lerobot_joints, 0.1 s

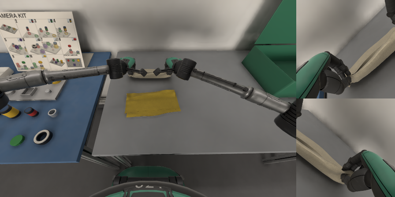R joints 65 41 -73 99 16 -57 63, 624 -110 50, 32 0 -95, 94 12 31, 0, tips 17 46 121, 22 59 125, 4 58 124, -13 54 122, -27 56 109. L joints 85 39 -97 98 21 -52 76, 627 90 51, 32 1 -95, -93 18 -31, 0, tips 17 -43 122, 21 -57 125, 4 -56 124, -13 -52 122, -28 -54 109. Torso joints 230. Base. Head 0 46. Camera 140 0 471, 59 0 -81, 0 -100 0
{"right_j1.pos": 65.2, "right_j2.pos": 40.8, "right_j3.pos": -73.0, "right_j4.pos": 99.2, "right_j5.pos": 16.5, "right_j6.pos": -57.2, "right_j7.pos": 63.2, "right_grip.pos": 0, "right_thumb_x.pos": 16.8, "right_thumb_y.pos": 46.5, "right_thumb_z.pos": 121.2, "right_index_x.pos": 21.6, "right_index_y.pos": 59.2, "right_index_z.pos": 125.4, "right_middle_x.pos": 3.9, "right_middle_y.pos": 57.8, "right_middle_z.pos": 124.2, "right_ring_x.pos": -12.6, "right_ring_y.pos": 54.0, "right_ring_z.pos": 121.9, "right_little_x.pos": -27.2, "right_little_y.pos": 56.4, "right_little_z.pos": 109.3, "left_j1.pos": 85.1, "left_j2.pos": 39.2, "left_j3.pos": -97.2, "left_j4.pos": 97.6, "left_j5.pos": 21.1, "left_j6.pos": -52.5, "left_j7.pos": 76.0, "left_grip.pos": 0, "left_thumb_x.pos": 16.7, "left_thumb_y.pos": -42.5, "left_thumb_z.pos": 122.2, "left_index_x.pos": 20.9, "left_index_y.pos": -57.3, "left_index_z.pos": 125.0, "left_middle_x.pos": 4.2, "left_middle_y.pos": -56.3, "left_middle_z.pos": 124.4, "left_ring_x.pos": -12.7, "left_ring_y.pos": -51.8, "left_ring_z.pos": 121.9, "left_little_x.pos": -27.8, "left_little_y.pos": -54.4, "left_little_z.pos": 108.9, "t1.pos": 229.7, "forward.pos": 0.0, "left.pos": 0.0, "turn_left.pos": 0.0, "pan.pos": 0.0, "tilt.pos": 45.7}

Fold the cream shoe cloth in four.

{"right_j1.pos": 61.0, "right_j2.pos": 42.3, "right_j3.pos": -73.5, "right_j4.pos": 102.2, "right_j5.pos": 8.1, "right_j6.pos": -56.3, "right_j7.pos": 68.2, "right_grip.pos": 0, "right_thumb_x.pos": 17.9, "right_thumb_y.pos": 64.1, "right_thumb_z.pos": 112.3, "right_index_x.pos": 20.4, "right_index_y.pos": 44.7, "right_index_z.pos": 119.9, "right_middle_x.pos": 4.3, "right_middle_y.pos": 52.5, "right_middle_z.pos": 121.6, "right_ring_x.pos": -12.6, "right_ring_y.pos": 53.9, "right_ring_z.pos": 121.9, "right_little_x.pos": -27.3, "right_little_y.pos": 56.3, "right_little_z.pos": 109.3, "left_j1.pos": 81.1, "left_j2.pos": 40.7, "left_j3.pos": -97.4, "left_j4.pos": 100.4, "left_j5.pos": 11.7, "left_j6.pos": -52.6, "left_j7.pos": 81.4, "left_grip.pos": 0, "left_thumb_x.pos": 16.9, "left_thumb_y.pos": -50.0, "left_thumb_z.pos": 119.4, "left_index_x.pos": 20.9, "left_index_y.pos": -50.2, "left_index_z.pos": 122.9, "left_middle_x.pos": 4.3, "left_middle_y.pos": -54.2, "left_middle_z.pos": 123.4, "left_ring_x.pos": -12.7, "left_ring_y.pos": -52.5, "left_ring_z.pos": 121.8, "left_little_x.pos": -27.8, "left_little_y.pos": -54.3, "left_little_z.pos": 108.9, "t1.pos": 230.2, "forward.pos": 0.1, "left.pos": 0.0, "turn_left.pos": 0.0, "pan.pos": 0.0, "tilt.pos": 45.6}
